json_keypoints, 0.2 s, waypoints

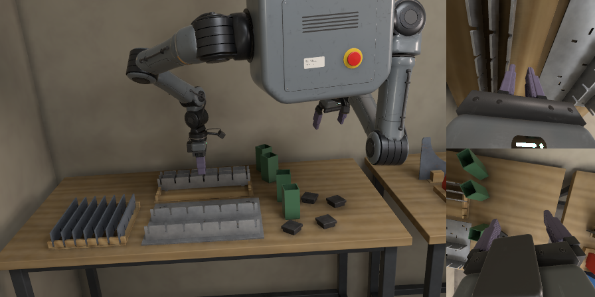R 408 -209 252, 43 4 -90, 15 -99 2, 94. L 488 270 101, 0 0 -100, -98 19 0, 24. Base. Camera -1050 414 742, 93 -14 -34, -18 -98 -8
{"right": {"points": [355.6, -214.4, 360.0, 399.3, -153.0, 250.6, 415.8, -265.8, 253.3]}, "left": {"points": [487.5, 269.9, 220.7, 466.4, 274.0, 100.6, 509.4, 265.6, 100.8]}, "base": [0.0, 0.0, 0.000]}

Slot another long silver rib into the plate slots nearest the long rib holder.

{"right": {"points": [355.5, -214.5, 359.9, 399.2, -153.1, 250.5, 415.8, -265.9, 253.3]}, "left": {"points": [510.4, 265.4, 209.7, 489.3, 269.3, 89.6, 532.4, 261.3, 89.8]}, "base": [0.0, -0.1, 0.000]}
